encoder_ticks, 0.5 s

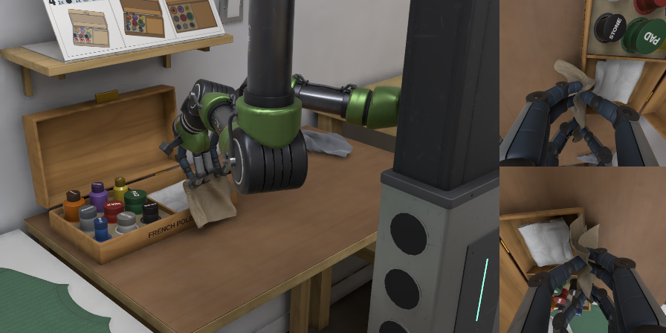R joints -29 -3 97 -18 -49 -146, 495 -10 946, 13 13 -98, -99 -7 -14, 0, tips 0 -5 142, 12 6 145, -12 7 145. L joints -23 -7 102 -20 -49 -144, 490 68 945, 14 -11 -98, 99 7 14, 0, tips 0 5 141, 12 -9 144, -12 -10 145. Torso joints 802. Base. Camera -586 820 1527, 70 -60 -39, -65 -76 1
1715,2013,3157,1842,1490,383,0,0,-5,142,12,6,145,-12,7,145,1783,1965,3204,1826,1486,409,0,0,5,141,12,-9,144,-12,-10,145,802,0,0,2048

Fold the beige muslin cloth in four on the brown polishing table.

1761,2130,2965,1863,1576,353,0,0,16,129,12,-13,135,-12,-12,135,1836,2078,3028,1854,1563,367,1,0,-13,130,12,8,136,-12,8,136,802,0,0,2048
